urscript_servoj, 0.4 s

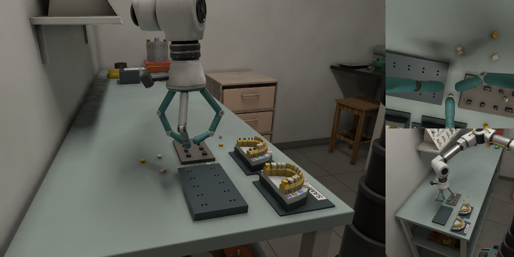R joints 96 24 -114 85 -82 68 -16, 529 -19 45, -2 3 -100, -27 -96 -3, 20, tips 0 -17 168, 14 8 167, -14 8 167. Torso joints 402. Base. Camera 606 518 311, -15 -92 -36, -99 16 -1
servoj([1.6735, 0.4134, -1.9864, 1.4842, -1.4230, 1.1823, -0.2792])
rq_move(226)
set_thumb([0.000, -0.017, 0.168])
set_index([0.014, 0.008, 0.167])
set_middle([-0.014, 0.008, 0.167])
set_torso([0.402])
set_base([0.000, 0.000, 0.0000])

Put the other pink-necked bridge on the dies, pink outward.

servoj([1.6010, 0.3521, -1.9482, 1.2837, -1.4521, 1.2151, -1.1759])
set_base([0.000, 0.000, -0.0003])
